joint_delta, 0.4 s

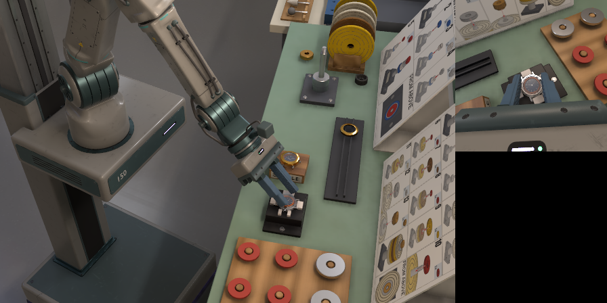R joints 22 21 25 134 22 -24 156, 580 -12 941, 75 -4 -66, -5 -100 0, 32. Torso joints 490. Camera 904 -754 1823, -39 62 -69, 86 51 -2

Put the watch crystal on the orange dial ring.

R497504498500503495499499
